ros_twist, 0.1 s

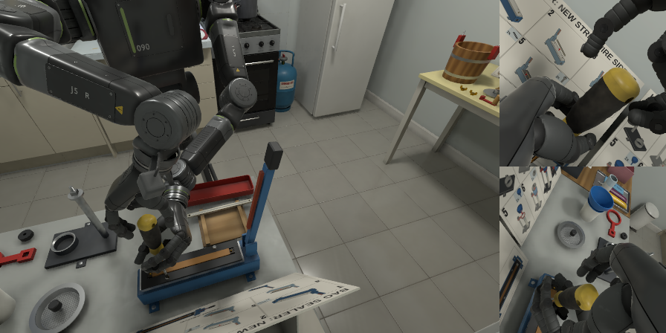R 552 -200 272, 9 9 -99, -40 -91 -11, 58, tips 15 10 124, 24 83 125, 6 83 125, -10 40 66, -21 39 60. L 564 -232 190, 40 -90 -17, -92 -40 0, 8, tips 15 -35 125, 24 -58 125, 7 -58 125, -10 -40 66, -22 -39 60. Base. Camera 877 -176 659, -63 38 -68, 52 85 -1

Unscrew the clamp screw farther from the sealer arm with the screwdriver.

right_twist: {linear: {x: 0.000, y: 0.000, z: 0.000}, angular: {x: 0.00, y: 0.00, z: 0.00}}
right_gripper: {position: 0.059}
right_thumb: {thumb_x: 0.000, thumb_y: 0.000, thumb_z: 0.000}
right_index: {index_x: 0.000, index_y: 0.000, index_z: 0.000}
right_middle: {middle_x: 0.000, middle_y: 0.000, middle_z: 0.000}
right_ring: {ring_x: 0.000, ring_y: 0.000, ring_z: 0.000}
right_little: {little_x: 0.000, little_y: 0.000, little_z: 0.000}
left_twist: {linear: {x: -0.003, y: -0.001, z: 0.002}, angular: {x: 0.00, y: 0.00, z: 0.00}}
left_gripper: {position: 0.008}
left_thumb: {thumb_x: 0.000, thumb_y: 0.000, thumb_z: 0.000}
left_index: {index_x: 0.000, index_y: 0.000, index_z: 0.000}
left_middle: {middle_x: 0.000, middle_y: 0.000, middle_z: 0.000}
left_ring: {ring_x: 0.000, ring_y: 0.000, ring_z: 0.000}
left_little: {little_x: 0.000, little_y: 0.000, little_z: 0.000}
cmd_vel: {linear: {x: 0.000, y: 0.000}, angular: {z: 0.00}}
